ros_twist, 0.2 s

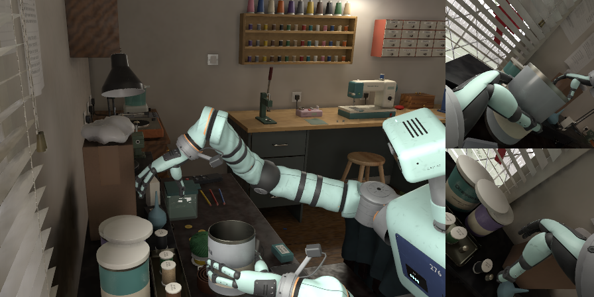R 713 -253 162, 15 -16 -97, 99 8 14, 81, tips 13 -13 101, 18 82 106, 3 82 105. L 593 -44 99, 22 -98 0, -98 -22 -1, 81, tips 13 11 103, 17 -89 104, 3 -86 106. Camera 789 618 539, -24 -92 -29, -97 25 2

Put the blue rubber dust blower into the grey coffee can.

right_twist: {linear: {x: -0.063, y: -0.227, z: -0.037}, angular: {x: 0.28, y: 0.01, z: -0.53}}
right_gripper: {position: 0.068}
right_thumb: {thumb_x: 0.000, thumb_y: 0.028, thumb_z: 0.009}
right_index: {index_x: -0.001, index_y: -0.041, index_z: 0.002}
right_middle: {middle_x: 0.000, middle_y: -0.041, middle_z: 0.002}
left_twist: {linear: {x: 0.002, y: 0.000, z: -0.001}, angular: {x: 0.00, y: 0.00, z: 0.00}}
left_gripper: {position: 0.071}
left_thumb: {thumb_x: 0.000, thumb_y: 0.000, thumb_z: 0.000}
left_index: {index_x: 0.000, index_y: 0.000, index_z: 0.000}
left_middle: {middle_x: 0.000, middle_y: 0.000, middle_z: 0.000}
